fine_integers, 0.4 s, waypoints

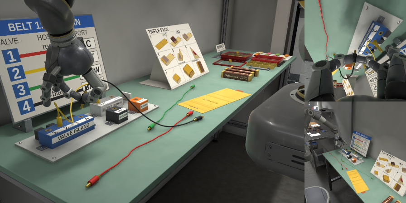R 619 121 144, 17 -35 -92, 94 33 4, 6, tips 0 -17 159, 30 94 176, 0 12 161, -30 101 174. Camera 14 598 406, 58 -75 -34, -79 -61 1
61912,12121,14437,16173,22664,-2701,550,0,-1686,15895,3034,9450,17623,0,1194,16081,-3034,10137,17394

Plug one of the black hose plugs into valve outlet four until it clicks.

69325,7634,12602,13591,20490,-5325,0,0,406,14466,3034,9442,17629,0,-1995,13588,-3034,10103,17412
